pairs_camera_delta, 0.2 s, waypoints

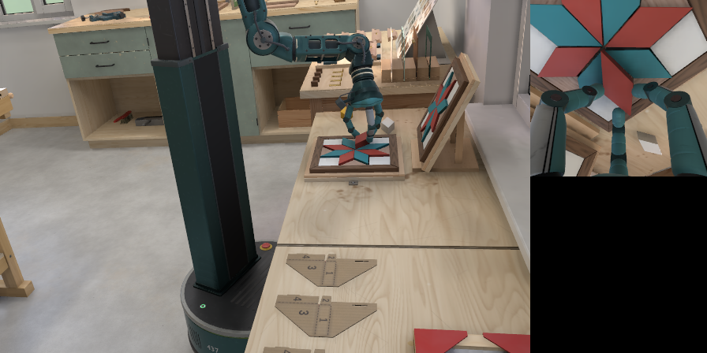R 292 -124 1514, 13 88 46, -9 -45 89, 36, tips 0 -30 152, 24 14 153, -18 10 150. Base. Camera 635, -11 -90 -43

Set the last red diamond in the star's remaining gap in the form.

position x=+2 y=+6 z=+4 rotation rx=-1.9 ry=-0.3 rz=+1.1 grip=-14 thumb thumb_x=+0 thumb_y=+6 thumb_z=-2 index index_x=-7 index_y=-5 index_z=-3 middle middle_x=+1 middle_y=+0 middle_z=+0 | base forward=+0 left=+0 turn_left=+0.0
